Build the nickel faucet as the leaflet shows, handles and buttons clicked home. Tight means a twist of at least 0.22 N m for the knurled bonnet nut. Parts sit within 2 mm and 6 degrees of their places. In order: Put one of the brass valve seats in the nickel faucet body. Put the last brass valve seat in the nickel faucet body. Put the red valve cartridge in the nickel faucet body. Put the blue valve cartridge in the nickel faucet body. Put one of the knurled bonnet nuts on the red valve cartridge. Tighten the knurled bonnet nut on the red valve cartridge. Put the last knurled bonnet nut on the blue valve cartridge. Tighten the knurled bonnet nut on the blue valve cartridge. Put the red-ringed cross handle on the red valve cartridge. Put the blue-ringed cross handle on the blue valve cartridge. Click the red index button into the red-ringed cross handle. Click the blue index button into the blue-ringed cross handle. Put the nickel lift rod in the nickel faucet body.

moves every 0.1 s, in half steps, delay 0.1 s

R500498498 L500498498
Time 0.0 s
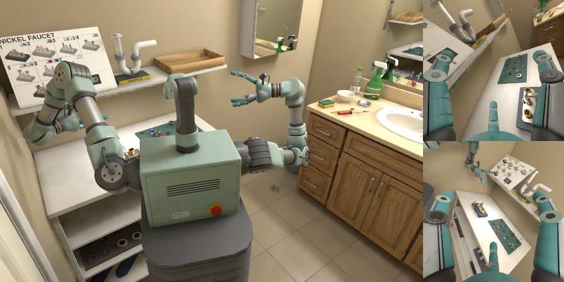C532 R522615524401509509509503600142t500418647i571541647m429541647e588674494 L369636524552507585585501448142t500582647i571459647m429459647e385578473

R500502498 L500502498
R500514496e498516502 L500514498e500520504
R500530496e498532502 L500530498e500536502
R500546496e498548502 L500546496e500552504
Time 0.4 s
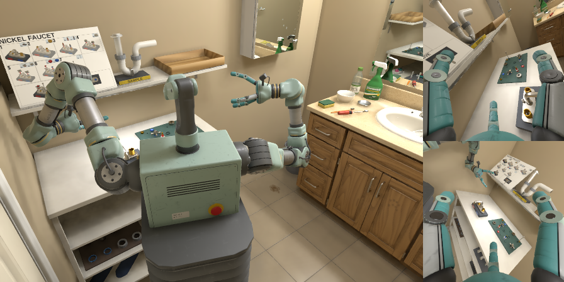C532 R522617524401509509509503600142t500418647i571541647m429541647e588675494 L369637524552507585585502448142t500582647i571459647m429459647e384579474

R500556498e500556496 L500556498e498558506
R500556498e500556496 L500556498e496558506
R500550498e500550498 L500550498e498554504
R498542496e498546502 L500542496e500550502
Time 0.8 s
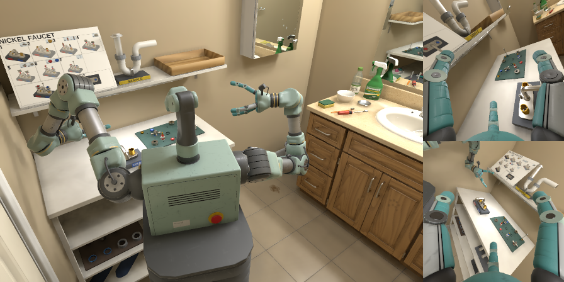C532 R522626524401509509509503600142t500418647i571541647m429541647e588685493 L369647524552507585585501448142t500582647i571459647m429459647e384589474

R500542496e498544502 L500542496e502550502
R500542496e498546502 L500542498e502550502
R500544498e500546502 L500544498e502550502
R500542498e500544504 L500542498e502550502
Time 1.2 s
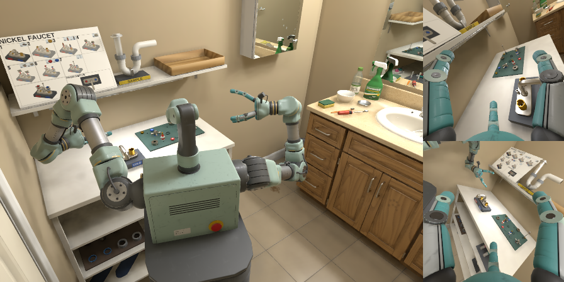C532 R522636524401509509509503600142t500418647i571541647m429541647e588694493 L369656524552507585585501448142t500582647i571459647m429459647e384598474

R500536498e499540508 L500536498e504546500
R500522496e499528508 L500522498e506532500
hold
hold
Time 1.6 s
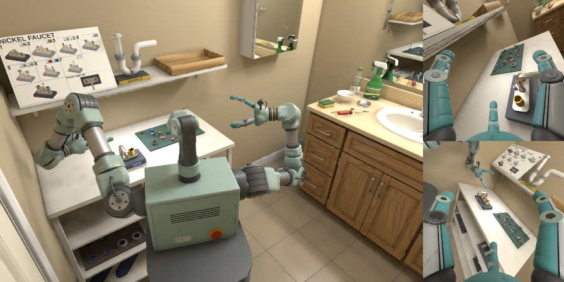C532 R522642524401509509509504600142t500418647i571541647m429541647e588702494 L369663524552507585585501448142t500582647i571459647m429459647e385605473

R500498498
hold
hold
hold
B501499498
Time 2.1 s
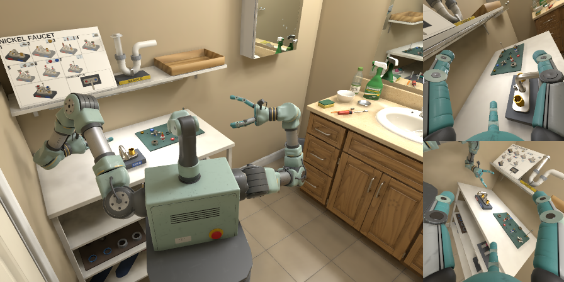C532 R522642524401509509509503600142t500418647i571541647m429541647e588702495 L369663524552507585585501448142t500582647i571459647m429459647e385605473

B505497491
B511493481
B518489470
B524486460
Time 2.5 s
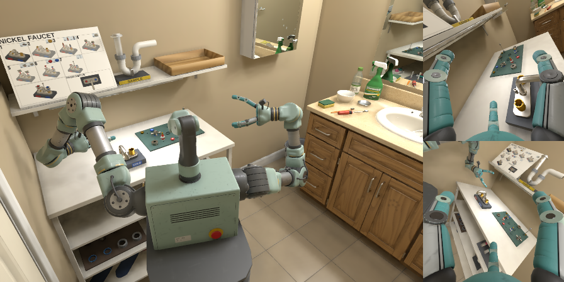C532 R524642524401509510511503599142t500418647i571541647m429541647e591702494 L371663526553507584584501446142t500582647i571459647m429459647e387606478

B528483451
B532479443
B536476436
B540473430
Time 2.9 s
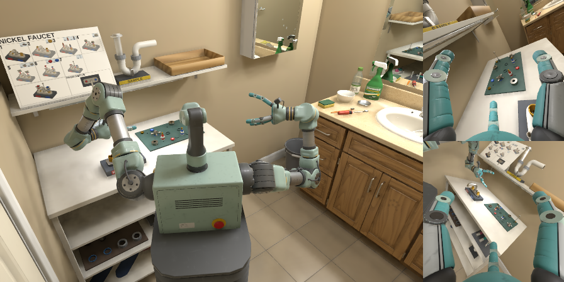C532 R545642531404509525525503597142t500418647i571541647m429541647e606702491 L394663556565507575576501434142t500582647i571459647m429459647e402606504

B543471425
B544470421
B545470419
B546469418
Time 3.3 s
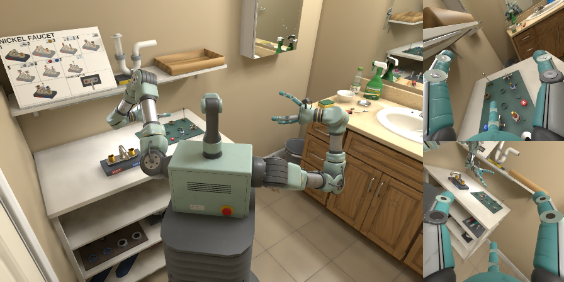C532 R578642534411509545546504589142t500418647i571541647m429541647e628702481 L436663591580507559559501420142t500582647i571459647m429459647e432606538

B546469418
B545469420
B543471423
B540473428
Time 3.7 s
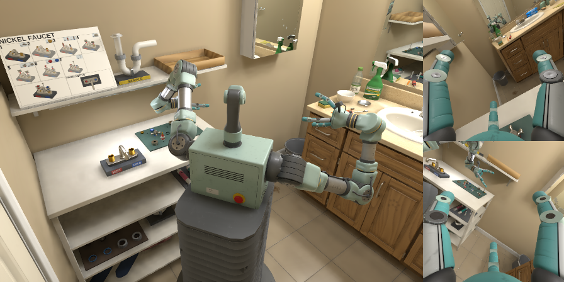C532 R614642529425509565566503575142t500418647i571541647m429541647e650702465 L490663618592507538538501408142t500582647i571459647m429459647e473605568

B537475434
B534478441
B530481448
B525485457
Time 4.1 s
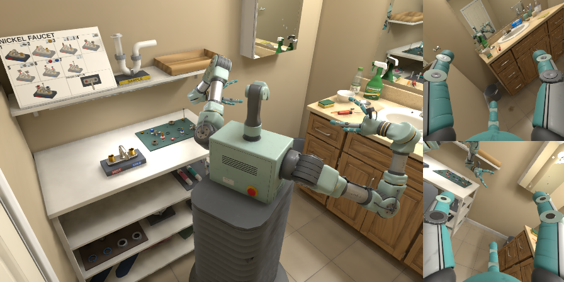C532 R642642517439509579579503561142t500418647i571541647m429541647e665702448 L538663630598507519519501402142t500582647i571459647m429459647e511605584

B519488466
B513492476
B507495487
hold
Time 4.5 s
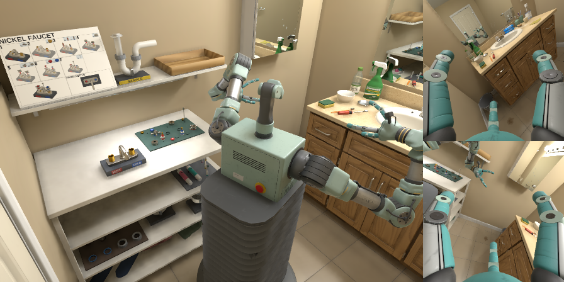C532 R656642509448509585585504552142t500418647i571541647m429541647e671702438 L565663632599508509509501400142t500582647i571459647m429459647e533605589

hold
hold
hold
hold
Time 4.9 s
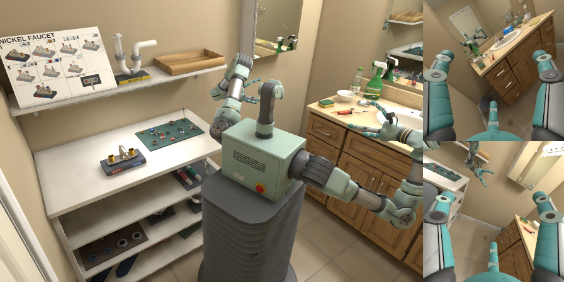C532 R656642509449509585586503551142t500418647i571541647m429541647e671702438 L565663632599507508508501400142t500582647i571459647m429459647e534605590

hold
hold
hold
hold
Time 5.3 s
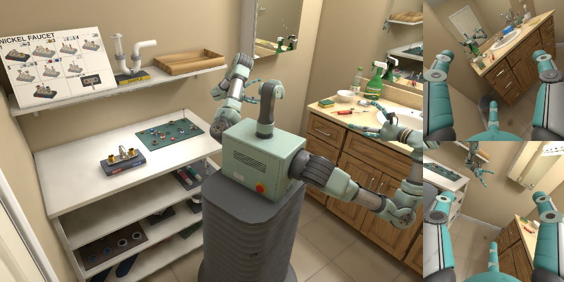C532 R657642509449509585586503551142t500418647i571541647m429541647e671702438 L566663632599507508508501400142t500582647i571459647m429459647e535606590

hold
hold
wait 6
L490488499500500504500t500497500i497502500m503502500
L480480495499498510500t500488500i490506500m510506500
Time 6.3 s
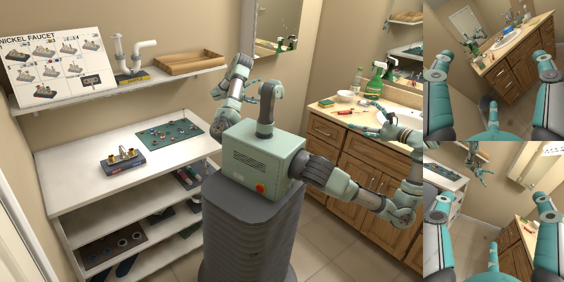C532 R656642509449509585586503551142t500418647i571541647m429541647e671702438 L566663632599507508508501400142t500582647i571459647m429459647e534606590

L459478493499494522500t500488500i490506500m510506500
L441484488498492534500t500490500i491505500m509505500
L427490487499490540500t500494500i490505500m510505500
L423496485499490544500t500495500i490505500m510505500
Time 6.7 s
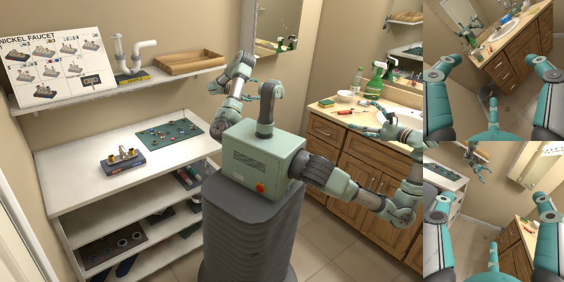C532 R656642509449509585586503551142t500418647i571541647m429541647e671702438 L558660631597523512512502401120t500568647i559466647m441466647e536601586

L421502487499490544500t500495500i491506500m509506500
L421506487499490544500t500494500i491506500m509506500
L419510487501490544500t500493500i490506500m510506500
L419510485501490544500t500492500i490505500m510505500
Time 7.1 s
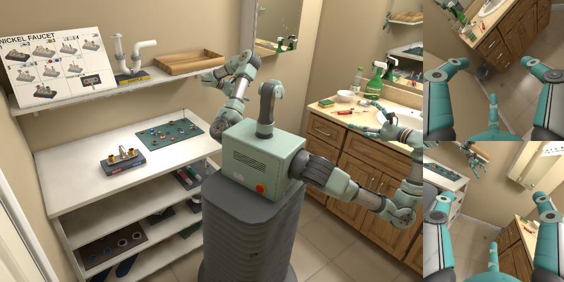C532 R656642509449509585586503551142t500418647i571541647m429541647e671702438 L543662629585549517517505402096t500561647i547473647m453473647e542600582

L419512485503490544500t500491500i490506496m510506496
L419514485503490544500t500491499i490506491m510506491
L419516485503488544500t500492500i489506487m511506487
L419516487503488544500t500489496i490506490m510506490
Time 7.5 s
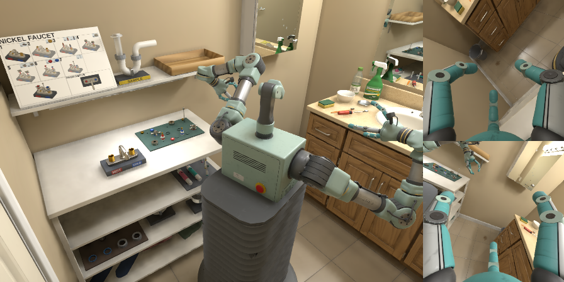C532 R656642509449509585586503551142t500418647i571541647m429541647e671702438 L528665626567570524521512403068t500549647i533481641m467481641e548605582

L417516485503488544500t500488491i490505494m510505494e532562526
L417518485503488544500t500488489i492505498m508505498
L415520485503488544500t500488490m505503499
L411520486503488544500t500491494
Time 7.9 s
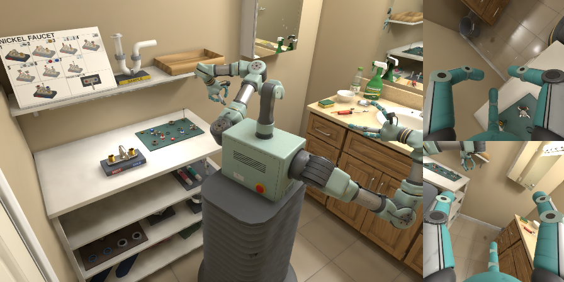C532 R656642509449509585586503551142t500418647i571541647m429541647e671702438 L512669624543585530524521405040t500534637i522487633m478487633e553615587

L405522484503488544500t500493497
L399524484505488544500t500495499
L391528481505486542500t500503503i499500500
L383530481505486542500t500501500i492505495m509505495
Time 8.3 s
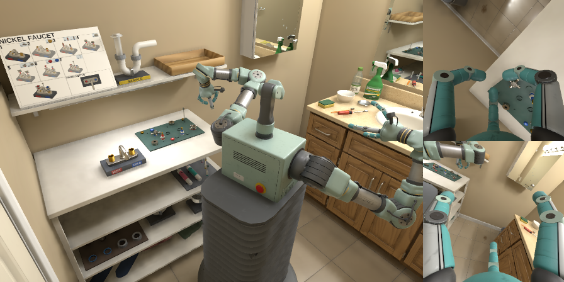C532 R657642509449509585586503551142t500418647i571541647m429541647e671702438 L494673621515593534524530408032t500525632i520489632m480488632e554628594

L378530480502486538500t500497499i500499500m501500500
L376530480502488536500i502499501e437588548
L374530480500488530500t500497500e425582545
L374532480500490526500m498499501
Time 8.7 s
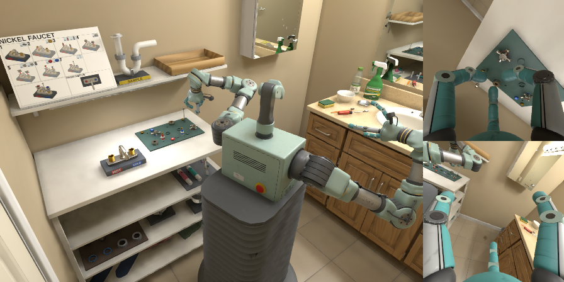C532 R656642509449509585586503551142t500418647i571541647m429541647e671702438 L471679617490593536524537410029t500524632i519489632m482489632e544644603

L374532480499490520500
L374532480499490518500
L372530480499490514500
L374530480499490514500
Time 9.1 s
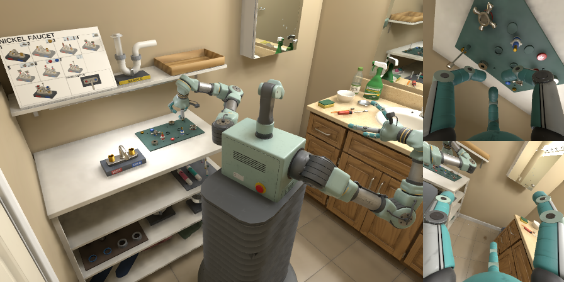C532 R656642509449509585586503551142t500418647i571541647m429541647e671702438 L448685614476591534525539411030t500523633i520489632m481488632e527655610

L374530480499492512500
L374530480499490512500
L374530480501490510500e402540496
L374530480502490508500
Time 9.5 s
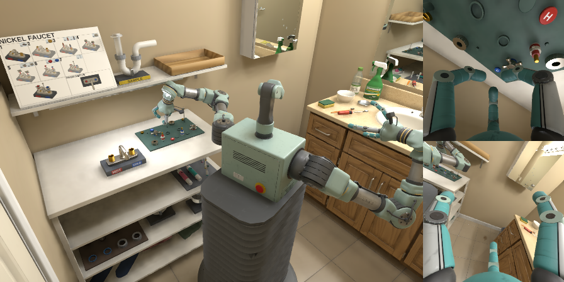C532 R656642509449509585586503551142t500418647i571541647m429541647e671702438 L424691610467589531527540413030t500523633i520489632m480488632e508661612

L379536484502490506500
L389540489504490502500
L418542497
L448538503
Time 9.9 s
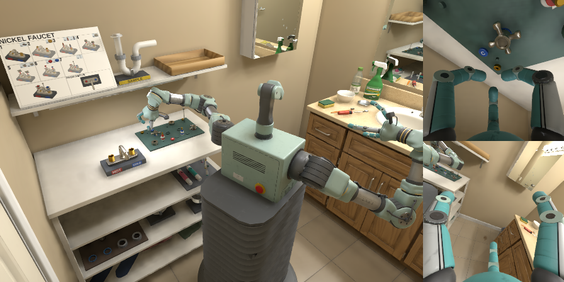C532 R656642509449509585586503551142t500418647i571541647m429541647e672702438 L402699608463588530531542415030t500523633i520489632m480488632e489667609

L476526505500498502500
L490512503
hold
hold
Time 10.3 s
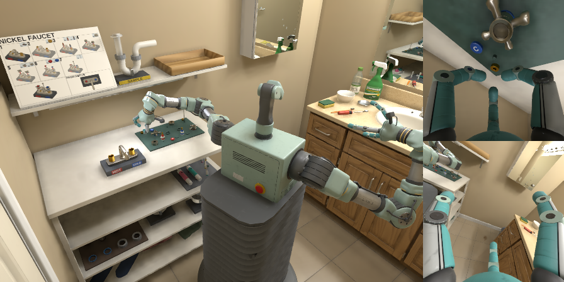C532 R656642509449509585586503551142t500418647i571541647m429541647e672702438 L397703609462588530532543415030t500523633i520489632m480488632e485670608

L500498498
hold
L500498498
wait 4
L500494496
hold
hold
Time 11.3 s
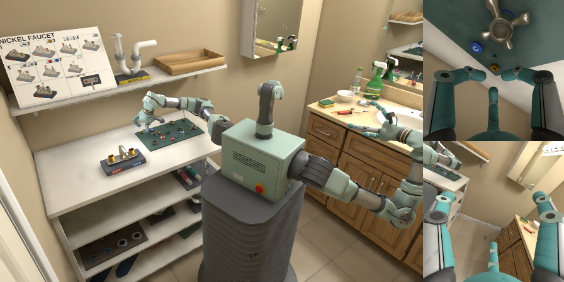C532 R656642509449509585586503551142t500418647i571541647m429541647e672702438 L397703609462588530532543415030t500523633i520489632m480488632e485670608

hold
L496506500498500494500
L492514504493498488500
L487524509485496479500
L485528511480494473500
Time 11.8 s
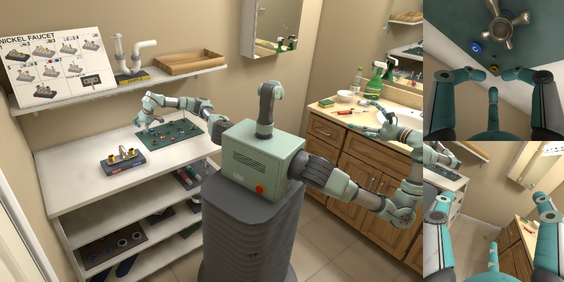C532 R656642509449509585586503551142t500418647i571541647m429541647e672702438 L397704609464589529533541415030t500523633i520489632m480488632e483669607

L485526511476492467500
L488520507476492465500
L490508503476492467500
L494500498478494469500
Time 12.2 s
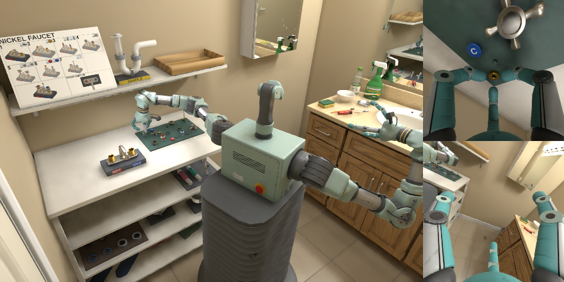C532 R656642509449509585586503551142t500418647i571541647m429541647e672702438 L395710611482597514543520412030t500523633i520489632m480488632e474665604

L496500496483496477500
L498504496489498483500
hold
L500500498498500496500
